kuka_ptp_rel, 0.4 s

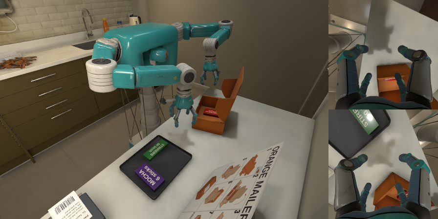R joints 81 55 -77 102 91 -83 -36, 462 -210 912, -1 0 -100, -16 99 0, 91, tips 0 -52 123, 52 0 123, 0 52 123, -52 0 123. L joints 82 57 -76 125 -97 85 148, 383 184 925, 11 4 -99, 45 89 9, 86, tips 0 49 123, 50 0 123, 0 -50 123, -49 0 123. Torso joints 424. Base. Camera 795 -690 1377, -55 60 -58, 75 66 -3

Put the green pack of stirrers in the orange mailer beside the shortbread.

R: PTP_REL {A1 -5.16, A2 12.70, A3 1.50, A4 4.24, A5 -0.03, A6 2.24, A7 -30.18}
R: GRIP(90.4)
L: GRIP(86.1)
